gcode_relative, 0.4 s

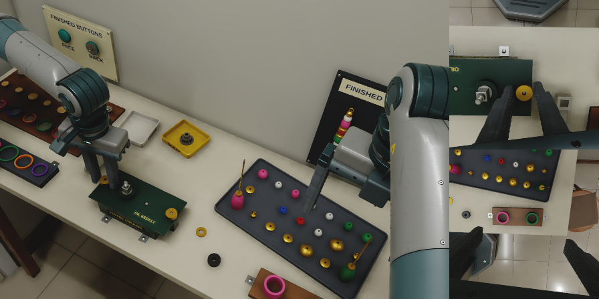R 523 -474 292, 0 0 -100, 0 -100 0, 128. L 477 28 61, 0 0 -100, -27 96 0, 32. Camera 136 -456 822, 57 32 -76, 55 -83 7

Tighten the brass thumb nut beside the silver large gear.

T2 G91 G1 X0.6 Y-0.8 Z-0.2 A0.2 B-0.1 C49.4 S32.5
